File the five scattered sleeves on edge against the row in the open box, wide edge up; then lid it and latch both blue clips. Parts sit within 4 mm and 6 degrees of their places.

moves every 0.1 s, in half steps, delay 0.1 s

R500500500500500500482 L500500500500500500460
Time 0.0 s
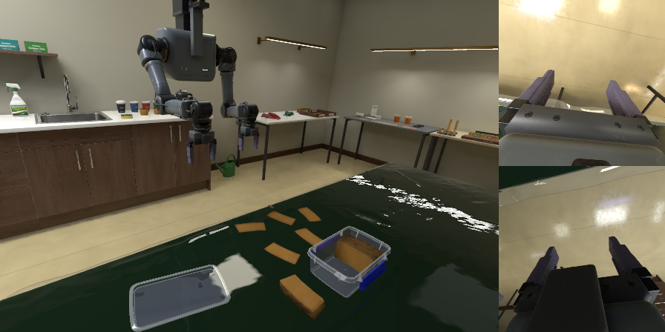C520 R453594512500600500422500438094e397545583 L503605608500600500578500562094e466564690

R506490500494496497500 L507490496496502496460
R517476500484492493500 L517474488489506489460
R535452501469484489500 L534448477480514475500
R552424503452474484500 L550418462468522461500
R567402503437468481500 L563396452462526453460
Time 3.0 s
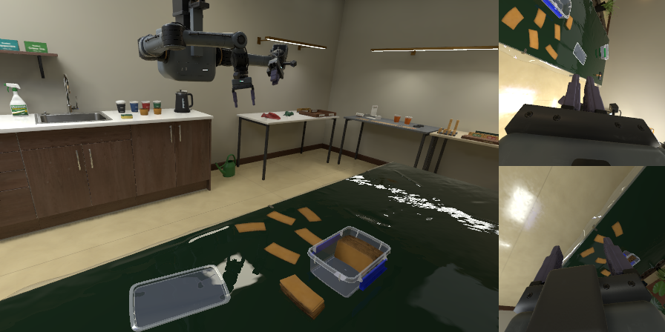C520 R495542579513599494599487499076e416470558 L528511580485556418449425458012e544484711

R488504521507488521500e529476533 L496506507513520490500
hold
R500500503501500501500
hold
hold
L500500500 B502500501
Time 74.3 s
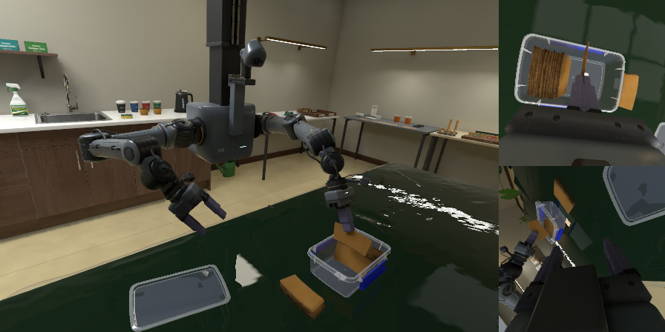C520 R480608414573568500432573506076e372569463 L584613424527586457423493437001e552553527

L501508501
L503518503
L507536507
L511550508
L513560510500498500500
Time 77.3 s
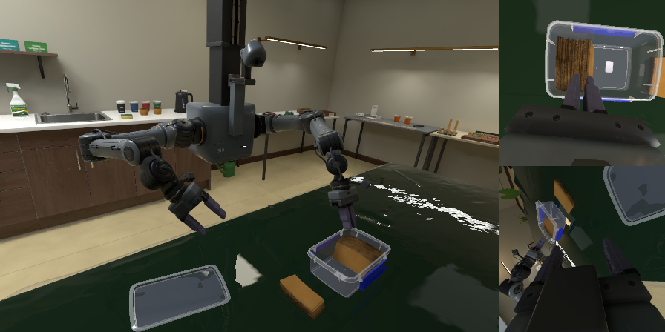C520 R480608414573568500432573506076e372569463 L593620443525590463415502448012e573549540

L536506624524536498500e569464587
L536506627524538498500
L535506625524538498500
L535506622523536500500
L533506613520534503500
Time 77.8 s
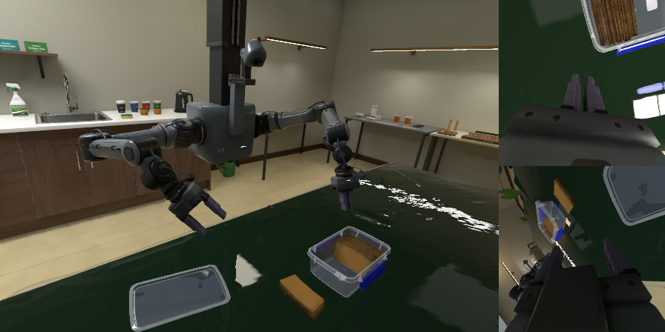C520 R480608414573568500432573506076e372569463 L602621477517596476403513481012e591540563

L525504586516526501500
L517504558510516501500
L508502527507508501500
hold
hold
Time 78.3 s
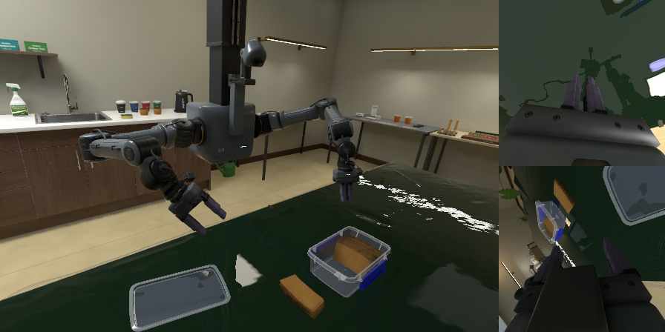C520 R480608414573568500432573506076e372569463 L607622494512598484401513500012e598538577

L500502500500500500500
hold
B500500496
B500499488
B501499479
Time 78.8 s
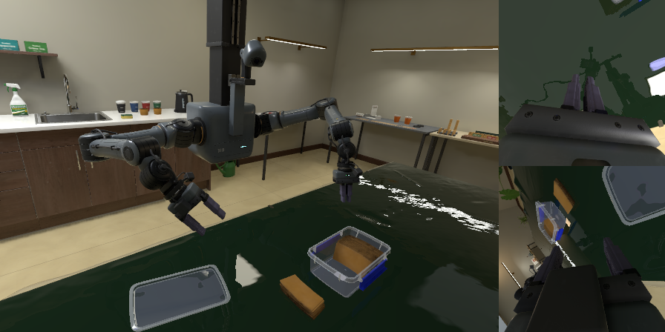C520 R478608414573568499432573506076e372569464 L607622492512598484401513501012e597538576

B502499471
B502498463
B502498454
B502498447
B502497441
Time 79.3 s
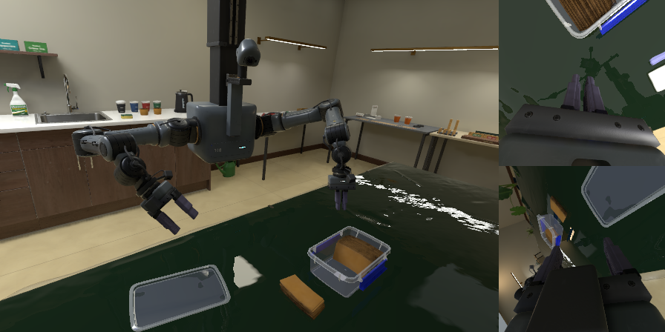C520 R456608413572568489433573516076e359569475 L594622473510598482402513515012e597538559

B502496435
B503496430
B503497426
B503497423
B503496421
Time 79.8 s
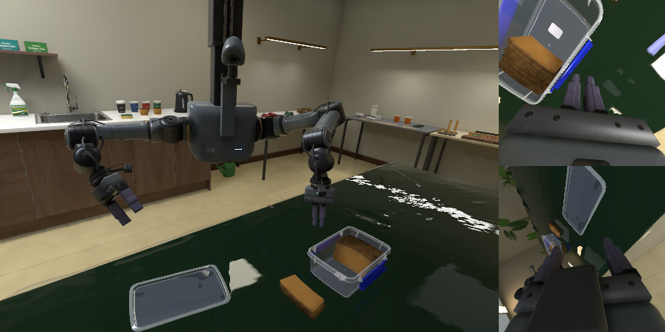C520 R418608418568568472439573530076e337569504 L566622445505598480408512537012e588538526

B503496420
B503496419
B503496419
B503496421
B503496424
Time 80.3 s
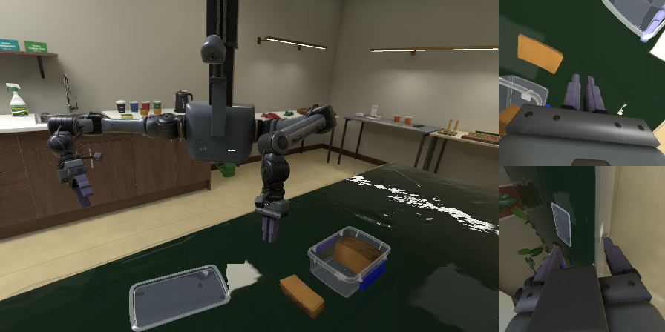C520 R369608442555568451453573549076e321569545 L517622417499598480426513566012e567538489

B503496428
B502497433
B502497438
B502497445
B502498451
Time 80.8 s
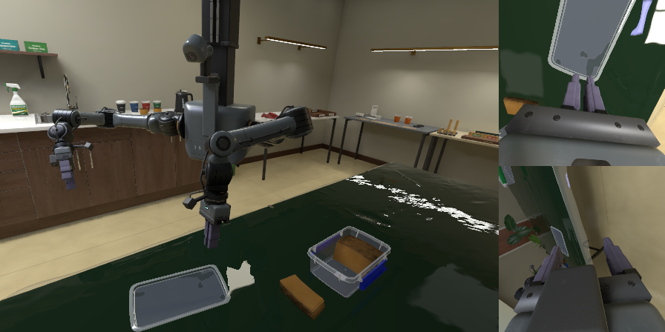C520 R337608470540568439467573560076e318569584 L474622408494598481445513582012e540538464

B502498459
B502498467
B501499475
B500500484
B500500493
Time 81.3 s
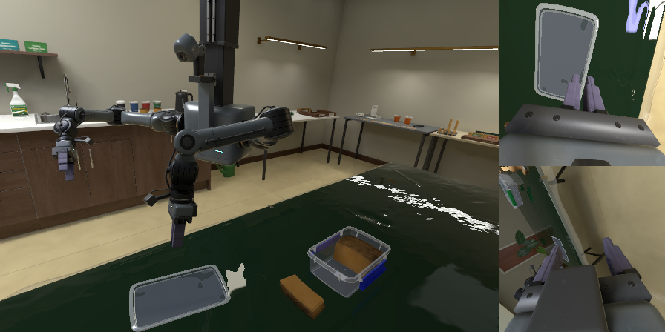C520 R324608487532568434475573564076e321569604 L452622408491598482456513589012e523538454

hold
hold
hold
hold
L500510500501500499522
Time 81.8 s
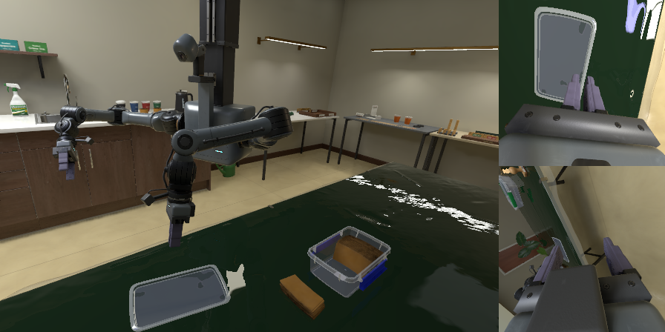C520 R324608488532568434475573564076e321569606 L451622408491598482457513589012e522538453

L500524500506500497500
L500544500511500494500
L500558500515500493500
L500568500517500491500
L500570500517502491500
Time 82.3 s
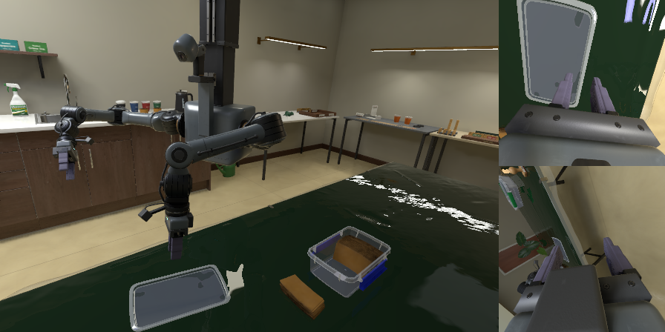C520 R324608488532568434475573564076e321569606 L451633408495599491457506590034e516542451

L500568500513502493500
L500560500508500497500
L501548501504500499500
L501534499
L499520499
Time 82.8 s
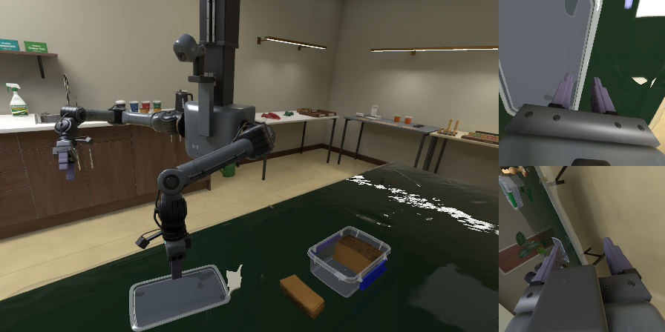C520 R324608488532568434475573564076e321569606 L451649408500600500458500591034e507552449

L500510500
hold
hold
L500500500
hold
L500500500500500500466
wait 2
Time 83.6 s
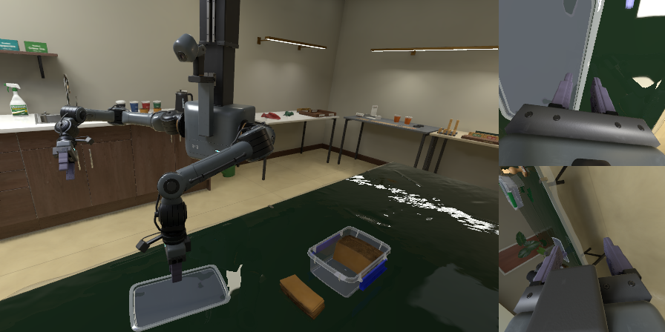C520 R324608488532568434475573564076e321569606 L451651408500600500458500591034e507554449

hold
hold
hold
hold
hold
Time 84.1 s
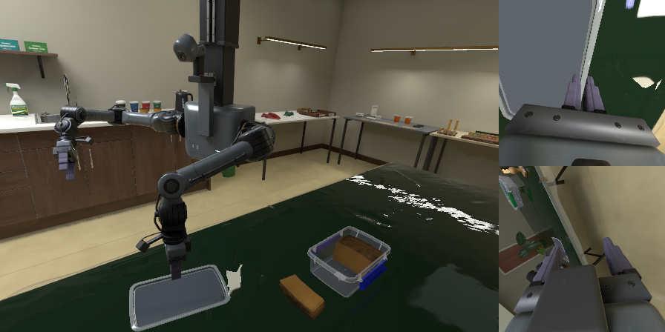C520 R324608488532568434475573564076e321569606 L451651408500600500458500591011e507554449

hold
L500492500
L500480500499500499500
L500462500
L500450500497500497500
L504442499494500497500
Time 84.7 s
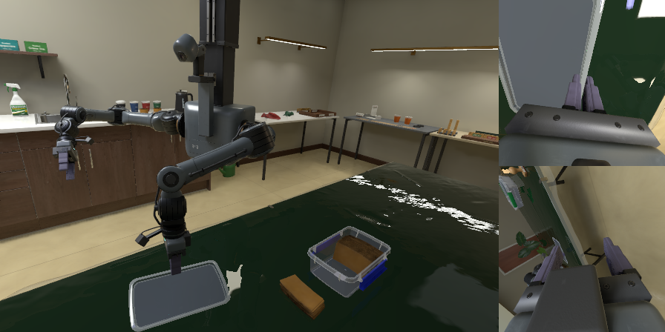C520 R324608488532568434475573564076e321569606 L451645408501600498458502591010e508551449

L515444496494498497500
L541452489494496494500
L565462485493492493500e543468508
L583470480490490493500
L593474476489490492500
